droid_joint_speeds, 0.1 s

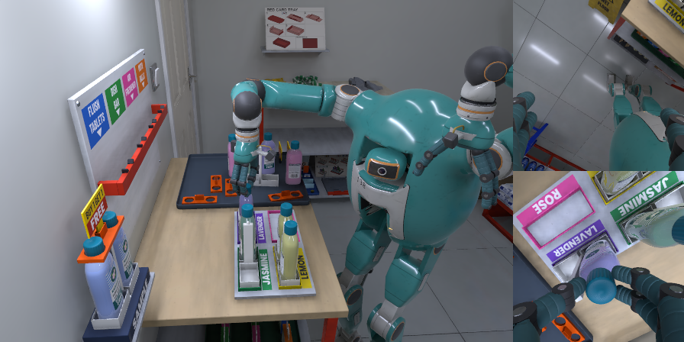R joints 97 58 -64 94 96 -98 30, 498 -167 179, 2 0 -100, 88 48 2, 26, tips 0 -21 145, 12 22 146, -12 22 146. L joints 14 134 31 123 -37 88 -42, 271 255 316, 0 0 -100, 0 -100 0, 126, tips 0 75 145, 12 -74 147, -12 -74 147. Torso joints 469. Base. Camera 956 521 676, -51 -72 -47, -81 58 0

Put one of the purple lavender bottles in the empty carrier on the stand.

[0.06, 0.00, 0.03, -0.03, 0.04, -0.06, -0.01, 0.72, 0.000, -0.071, 0.001, 0.000, 0.063, 0.001, 0.000, 0.065, 0.001, 0.00, 0.00, 0.00, 0.00, 0.00, 0.00, 0.00, 0.00, 0.000, 0.000, 0.000, 0.000, 0.000, 0.000, 0.000, 0.000, 0.000, 0.000, 0.000, 0.000, 0.00]
